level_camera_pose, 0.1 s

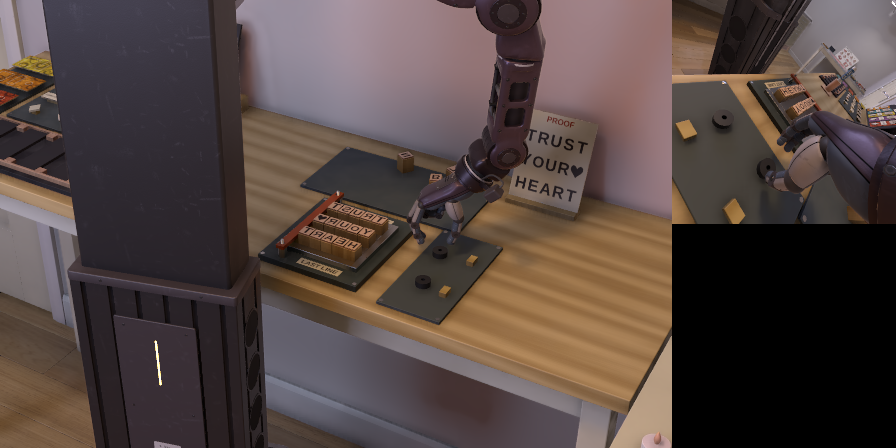R 158 995 1536, 0 100 0, -98 0 19, 35, tips 12 15 104, 20 63 105, 5 63 105, -8 34 56, -18 33 50. Base. Camera 1858, 0 53 85, 100 1 0
R540749634500600500402500519035t500500500i500500500m500500500r500500500l500500500 B500500500

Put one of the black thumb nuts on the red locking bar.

R541750634500600500402500519035
